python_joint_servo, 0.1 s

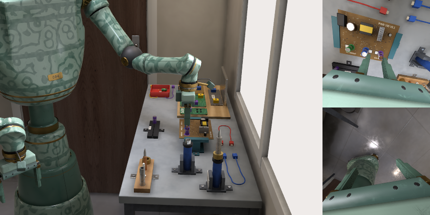R joints 18 42 -56 94 62 -84 69, 318 -261 798, 0 0 -100, 0 -100 0, 110. L joints 35 12 -3 66 55 -123 82, 512 325 925, 0 0 -100, 66 -75 0, 34. Torso joints 475. Base. Camera 1349 -665 1501, -65 66 -38, 71 70 0
right.servo_j([0.308, 0.734, -0.969, 1.645, 1.091, -1.469, 1.197])
right.gripper.move(0.110)
left.servo_j([0.612, 0.213, -0.046, 1.158, 0.953, -2.148, 1.427])
left.gripper.move(0.034)
torso.move(0.475)
base.move(0.000, 0.000, 0.000)

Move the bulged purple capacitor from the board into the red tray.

right.servo_j([0.307, 0.734, -0.969, 1.647, 1.090, -1.470, 1.199])
left.servo_j([0.643, 0.204, -0.091, 1.060, 0.903, -2.035, 1.385])
